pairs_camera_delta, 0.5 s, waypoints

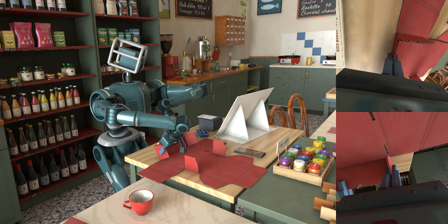R -26 191 1253, -44 66 61, -67 22 -71, 2. L 59 151 1412, 39 92 -10, 64 -34 -69, 3. Base. Camera 544, -4 -97 -24

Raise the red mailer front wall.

R: position x=-34 y=+6 z=-3 rotation rx=+0.0 ry=+0.0 rz=+0.1 grip=-2 | L: position x=-35 y=+3 z=-3 rotation rx=+0.2 ry=+0.4 rz=+0.1 grip=-3 | base forward=+0 left=+0 turn_left=+0.0
